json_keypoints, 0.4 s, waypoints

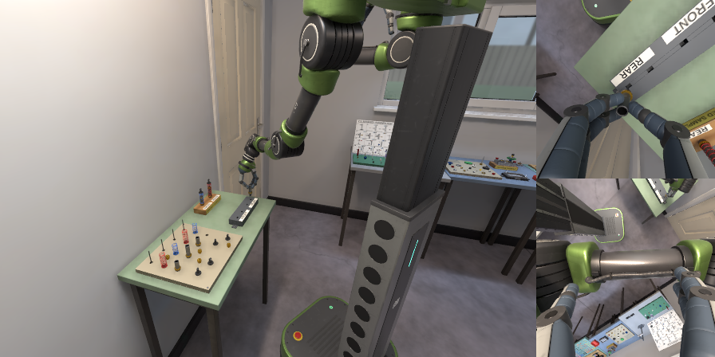R 250 -233 1642, 0 0 -100, 100 0 0, 126, tips 0 -75 146, 12 74 147, -12 74 147. L 605 108 932, -2 -11 -99, 20 97 -11, 5, tips 0 11 145, 12 -11 146, -12 -10 146. Base. Camera -365 775 1537, 70 -57 -43, -63 -78 2
{"right": {"points": [249.8, -232.6, 1761.8, 176.5, -232.5, 1642.0, 322.6, -232.5, 1641.7], "thumb": [0.0, -74.8, 145.6], "index": [11.5, 73.6, 146.7], "middle": [-11.5, 73.6, 146.7]}, "left": {"points": [607.1, 121.8, 1051.4, 607.3, 120.5, 930.8, 602.3, 96.4, 933.6], "thumb": [0.0, 11.3, 144.6], "index": [11.5, -10.6, 145.9], "middle": [-11.5, -10.5, 146.2]}, "base": [0.0, 0.0, 0.000]}

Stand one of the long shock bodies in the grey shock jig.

{"right": {"points": [249.8, -232.6, 1761.8, 176.6, -232.5, 1641.9, 322.7, -232.6, 1641.7]}, "left": {"points": [598.3, 123.4, 1038.0, 600.4, 119.5, 917.7, 596.2, 100.1, 919.9], "thumb": [0.0, 4.9, 142.3], "index": [11.5, -5.1, 144.1], "middle": [-11.5, -5.0, 144.2]}, "base": [0.0, -0.1, 0.000]}
